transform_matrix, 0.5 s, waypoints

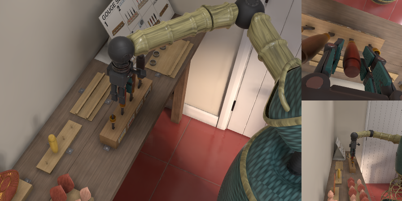R 692 23 191, 0 1 -100, -38 93 1, 44. Base. Camera -61 630 1497, 41 -41 -81, -68 -74 3
matrix: -0.925 -0.379 0.001 0.692 -0.379 0.925 0.008 0.023 -0.004 0.007 -1.000 0.191; gripper: 0.044
base: 0.000 0.000 0.000

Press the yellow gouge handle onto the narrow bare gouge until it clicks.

matrix: -0.925 -0.379 0.001 0.695 -0.379 0.925 0.009 0.032 -0.004 0.008 -1.000 0.247
